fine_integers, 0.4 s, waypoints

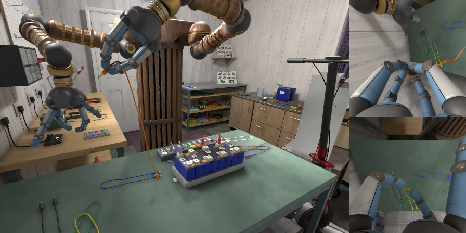R 514 -530 249, 0 0 -100, 62 79 0, 24, tips 0 -22 163, 146 0 158, 0 22 163, -145 0 158. L 714 -364 506, -3 -71 -71, -69 53 -50, 7, tips 0 13 178, 13 0 178, 0 -14 179, -13 0 179. Base. Camera 1236 -364 529, -89 32 -33, 34 94 1
51434,-52979,24923,-10273,-29635,-17,2429,0,-2174,16254,14575,-7,15787,38,2214,16313,-14515,24,15842,71377,-36407,50584,9681,-24659,10030,701,0,1293,17822,1329,6,17837,33,-1368,17868,-1325,30,17932,0,0,0

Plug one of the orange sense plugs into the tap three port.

51449,-52974,24907,-10270,-29634,-22,2460,0,-2190,16235,14545,-8,15818,46,2204,16318,-14676,22,15705,72031,-37671,50591,9701,-24663,10073,0,-200,-303,16866,-271,302,16850,-156,322,16872,1072,210,16433,3,-8,-3
